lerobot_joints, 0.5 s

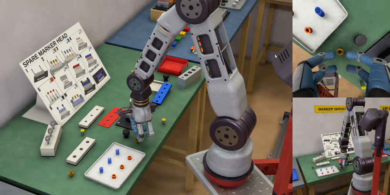R joints 53 15 139 0 26 42, 502 -275 32, -1 1 -100, -9 -100 -1, 23, tips 18 -19 131, 18 19 131, -18 19 130, -18 -19 130. Torso joints 378. Base. Camera 1003 909 1078, -33 -76 -56, -91 41 0
{"j1.pos": 52.9, "j2.pos": 15.3, "j3.pos": 139.3, "j4.pos": 0.0, "j5.pos": 25.9, "j6.pos": 42.0, "grip.pos": 18, "thumb_x.pos": 18.4, "thumb_y.pos": -19.5, "thumb_z.pos": 130.8, "index_x.pos": 18.4, "index_y.pos": 19.2, "index_z.pos": 130.6, "middle_x.pos": -18.4, "middle_y.pos": 19.3, "middle_z.pos": 130.4, "ring_x.pos": -18.4, "ring_y.pos": -19.0, "ring_z.pos": 130.1, "t1.pos": 377.6, "forward.pos": 0.0, "left.pos": 0.0, "turn_left.pos": 0.0}

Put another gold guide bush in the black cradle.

{"j1.pos": 52.6, "j2.pos": 18.8, "j3.pos": 140.4, "j4.pos": 0.3, "j5.pos": 21.2, "j6.pos": 42.0, "grip.pos": 18, "thumb_x.pos": 18.4, "thumb_y.pos": -20.2, "thumb_z.pos": 130.7, "index_x.pos": 18.4, "index_y.pos": 19.6, "index_z.pos": 130.8, "middle_x.pos": -18.4, "middle_y.pos": 19.2, "middle_z.pos": 130.2, "ring_x.pos": -18.4, "ring_y.pos": -19.2, "ring_z.pos": 130.2, "t1.pos": 377.6, "forward.pos": -0.1, "left.pos": 0.1, "turn_left.pos": 0.0}
